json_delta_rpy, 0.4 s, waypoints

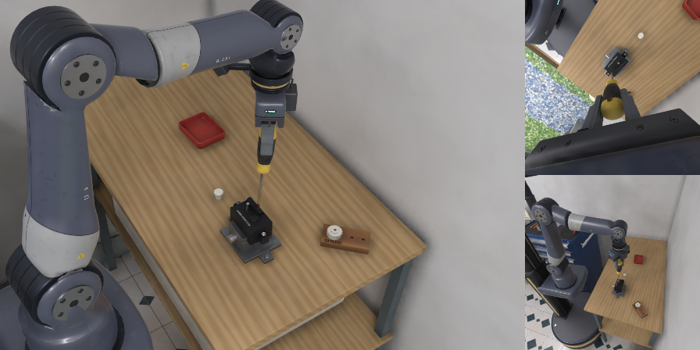R 470 8 285, -3 -2 -100, 61 79 -3, 31. Base. Camera -57 -607 997, 46 54 -70, 78 -62 4

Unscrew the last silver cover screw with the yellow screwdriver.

{"arm": {"position": {"x": -5.4, "y": -14.2, "z": -6.7}, "rotation": {"roll": -1.0, "pitch": -1.2, "yaw": -36.8}, "grip": 0.20}, "base": {"forward": 0.0, "left": -0.1, "turn_left": 0.0}}
